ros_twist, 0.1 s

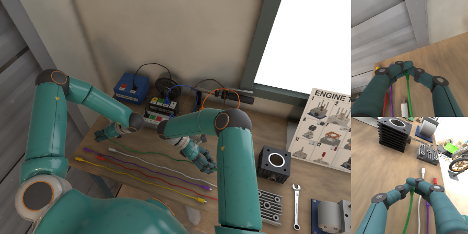R 429 -120 859, -4 -80 -59, -92 -21 34, 0, tips 0 -3 142, 12 1 144, -12 16 147. L 415 381 847, -8 79 -61, 92 -17 -35, 0, tips 0 4 141, 12 0 143, -12 -16 147. Base. Camera 6 -138 1685, 57 22 -79, 34 -94 -2

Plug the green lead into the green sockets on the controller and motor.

right_twist: {linear: {x: 0.038, y: 0.024, z: 0.132}, angular: {x: 0.54, y: -0.29, z: -0.35}}
right_gripper: {position: 0.000}
right_thumb: {thumb_x: 0.000, thumb_y: 0.000, thumb_z: 0.000}
right_index: {index_x: 0.000, index_y: 0.000, index_z: 0.000}
right_middle: {middle_x: 0.000, middle_y: 0.000, middle_z: 0.000}
left_twist: {linear: {x: 0.065, y: -0.011, z: 0.104}, angular: {x: -0.44, y: -0.21, z: 0.25}}
left_gripper: {position: 0.000}
left_thumb: {thumb_x: 0.000, thumb_y: 0.000, thumb_z: 0.000}
left_index: {index_x: 0.000, index_y: 0.000, index_z: 0.000}
left_middle: {middle_x: 0.000, middle_y: 0.000, middle_z: 0.000}
cmd_vel: {linear: {x: 0.000, y: 0.000}, angular: {z: 0.00}}
